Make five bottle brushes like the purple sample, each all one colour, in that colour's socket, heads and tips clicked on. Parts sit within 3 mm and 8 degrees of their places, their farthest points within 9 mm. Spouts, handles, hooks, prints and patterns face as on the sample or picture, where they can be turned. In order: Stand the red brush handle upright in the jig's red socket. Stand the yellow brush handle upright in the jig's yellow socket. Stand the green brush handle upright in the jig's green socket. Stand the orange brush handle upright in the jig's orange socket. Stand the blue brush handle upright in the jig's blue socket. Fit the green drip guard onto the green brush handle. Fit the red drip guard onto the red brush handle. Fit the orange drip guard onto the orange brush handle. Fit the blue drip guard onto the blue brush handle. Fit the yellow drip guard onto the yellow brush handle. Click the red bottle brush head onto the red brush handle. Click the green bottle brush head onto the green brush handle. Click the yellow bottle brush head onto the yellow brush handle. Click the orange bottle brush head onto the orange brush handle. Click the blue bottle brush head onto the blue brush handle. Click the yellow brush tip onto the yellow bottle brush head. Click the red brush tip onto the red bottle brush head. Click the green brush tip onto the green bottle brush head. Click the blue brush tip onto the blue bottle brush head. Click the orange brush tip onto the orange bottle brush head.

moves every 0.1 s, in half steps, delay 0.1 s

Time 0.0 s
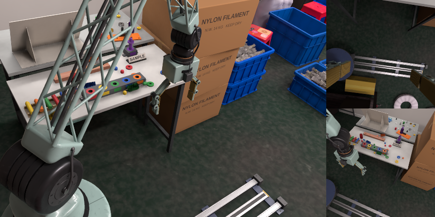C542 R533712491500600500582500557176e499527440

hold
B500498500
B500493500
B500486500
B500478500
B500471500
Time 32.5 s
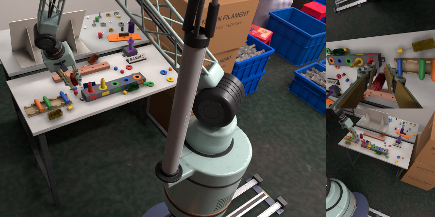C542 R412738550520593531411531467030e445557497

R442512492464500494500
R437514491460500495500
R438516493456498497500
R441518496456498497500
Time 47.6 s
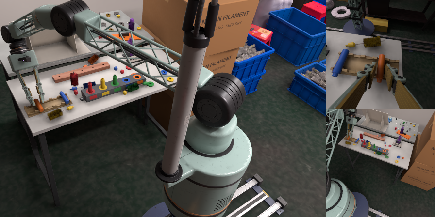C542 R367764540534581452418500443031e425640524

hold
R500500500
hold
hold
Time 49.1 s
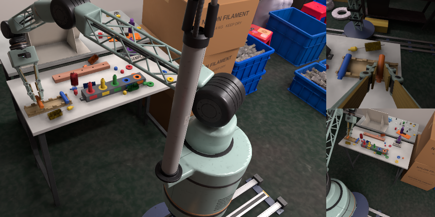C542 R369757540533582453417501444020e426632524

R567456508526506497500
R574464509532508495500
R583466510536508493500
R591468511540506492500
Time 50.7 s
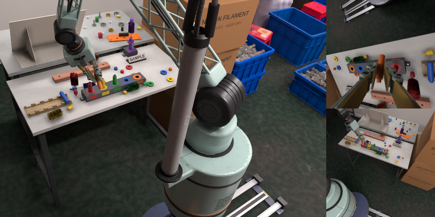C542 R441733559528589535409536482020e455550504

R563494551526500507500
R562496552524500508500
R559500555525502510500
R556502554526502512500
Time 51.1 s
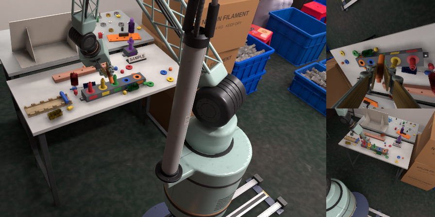C542 R454732570523584550406533488020e460548508

R559506555524500513500
R559508557524500513500
R564514564525502516500
R567516567527502520500
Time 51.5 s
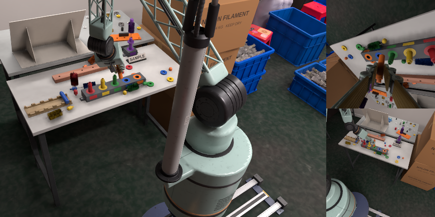C542 R467733581515577562403525493020e465550517

R573522571527502522500
R576526574528504524500
R568532571528504524500
R559536562525504523500
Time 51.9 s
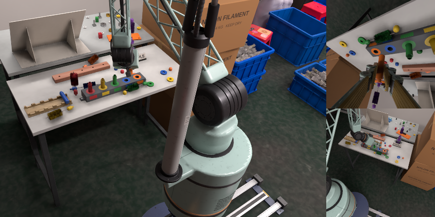C542 R480737593507568573401512498020e471561535

R544538544518502515500
R530536530512502509500
R516528515
R505520509
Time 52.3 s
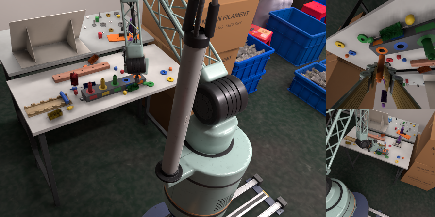C542 R489744603500560580400500500020e477577552

R503512501
hold
hold
hold
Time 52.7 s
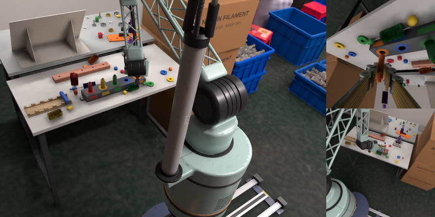C542 R490747604501559581400500501020e476581554

R499514503
R499528503
R499536503502500499500
R500536500
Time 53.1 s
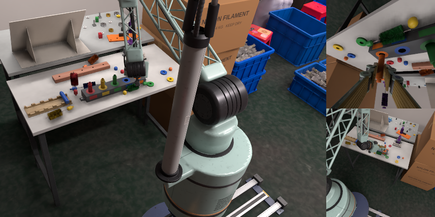C542 R490750604501559581400500501020e476584555

R500534500
R500536500
R500526500
R500518500
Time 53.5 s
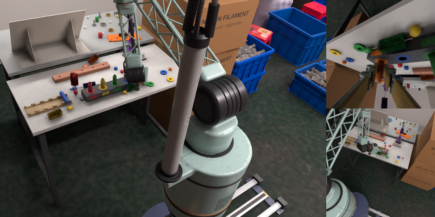C542 R490757604501558581400500501020e473593558

hold
hold
hold
R500502500500500500510
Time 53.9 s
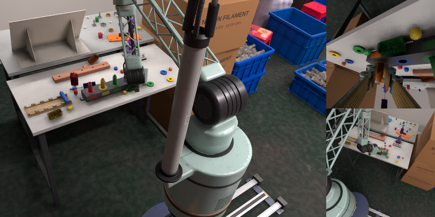C542 R490759604501558581400500501020e472595559

hold
R500500500
hold
hold
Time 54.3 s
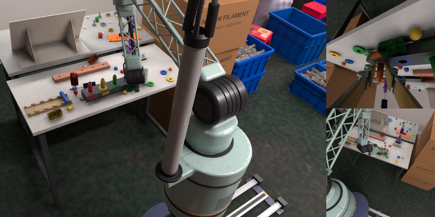C542 R490759604501558581400500501030e472595559

hold
R500486489
R500470477497500499500
R494450460494500496500
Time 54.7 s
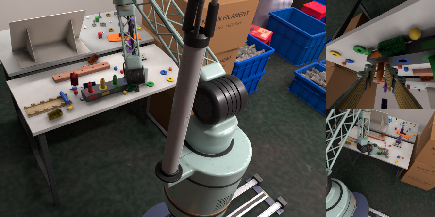C542 R490757603501558581400500501030e472594559

R487440452490498489500
R470436447484498480500
R457438446478498476500
R441448443473500474500
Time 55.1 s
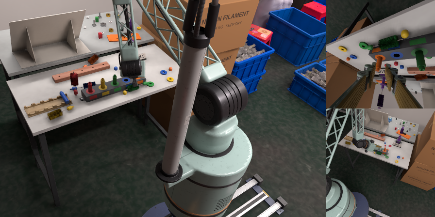C542 R486745593505564577400509499030e470578547

R430454443470500475500
R423466447470500477500
R427474452472500481500
R432482459475500484500
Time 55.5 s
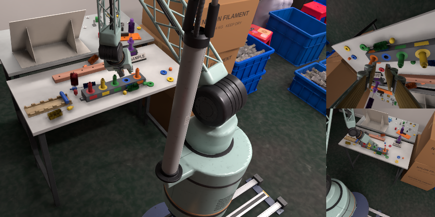C542 R473737582516575564403526495030e465557525

R436486466476500486500
R439490467476500487500
R440492471477500489500
R442492470476500492500
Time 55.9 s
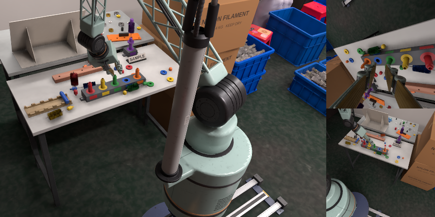C542 R460734575525582551407535490030e462550514

R442494470476500494500
R440496469475500494500
R435496468474500493500
R431498470472500493500
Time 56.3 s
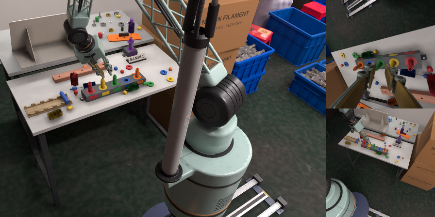C542 R448732568530588537409538484030e460549510

R428500467468500495500
R421500465464498496500
R417502464463498497500
R412506464460496500500
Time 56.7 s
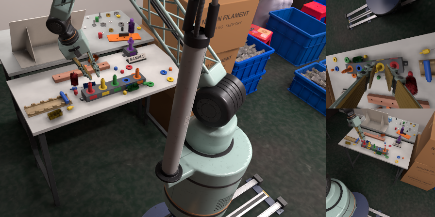C542 R433732561535592518411538475030e456553509

R413508466458496502500
R416510469458496502500
R418514473459496504500
R418520481459494504500
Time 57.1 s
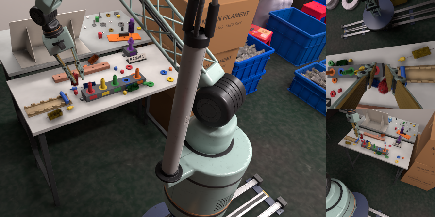C542 R414733554535593494412531463030e450564513

R421526488460492506500
R430538500460492506500
R443548514462492507500
R461556527464492507500
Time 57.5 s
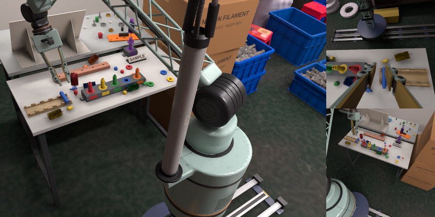C542 R400737552534590474414519452030e442583522

R479556531466492506500
R494554530472494506500
R503548525481496505500
R506538517488498502500
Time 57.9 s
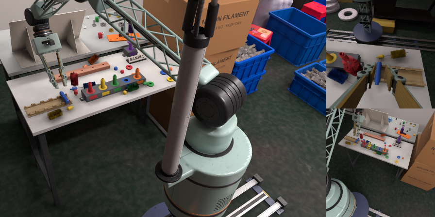C542 R393749558533582454417502444030e439608534

R505526509
R504516505
hold
hold
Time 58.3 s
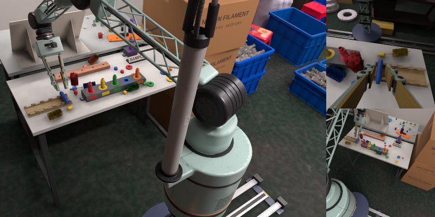C542 R394753559533581451418500443030e439617538

hold
hold
hold
R502520499
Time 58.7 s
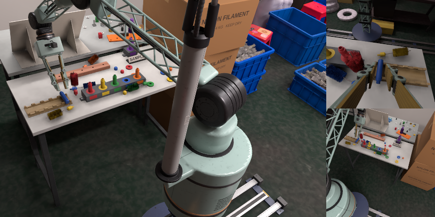C542 R394753559533581452418500443030e439617538

R502538499
R502552499
R500546500
R500532500
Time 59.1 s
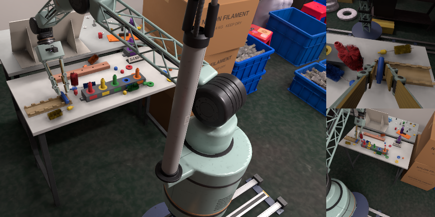C542 R394760559534581451418500443031e439622539

R498520501
hold
hold
hold
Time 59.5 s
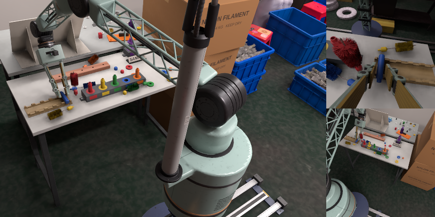C542 R394765559534581452418500443030e438626539

hold
R500500500500500500485
hold
hold
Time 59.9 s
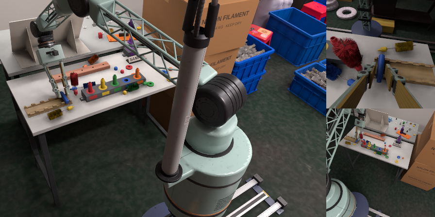C542 R394764559533581452418500443029e438625539

hold
hold
hold
R500500500500500500493
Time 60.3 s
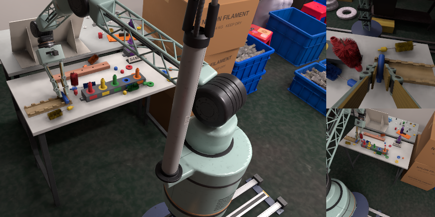C542 R394764559533581452418500443020e438625539

R500500500500500500504
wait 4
R500482500
R499462498
R497440492508502499500
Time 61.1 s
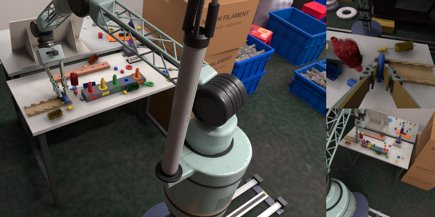C542 R394764559533581452418500443020e438625539

R493430488517504500500
R493424481527506499500
R495426481535508498500
R499428481539508496500
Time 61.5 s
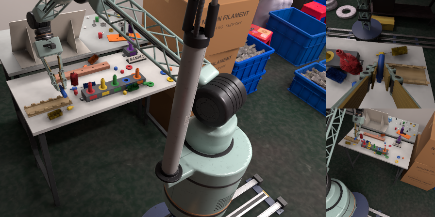C542 R393750557532586459416505446020e439606533

R507426485539506496500
R518426491539506496500
R532430499539506496500
R546440511539504496500
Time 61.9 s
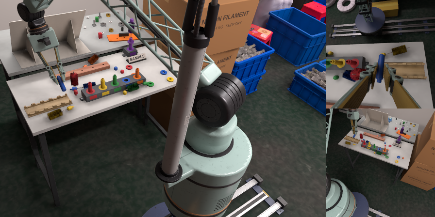C542 R395736554531593482413520455020e442579518

R558448519540502498500
R568460528540502498500
R574466535540502498500
R578474540540502500500
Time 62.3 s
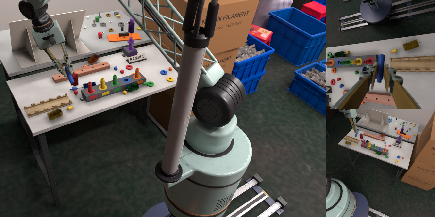C542 R406725557530595507412530465020e449559507

R581478541540500500500
R582482543539500503500
R578490544536498504500
R573494542532498505500
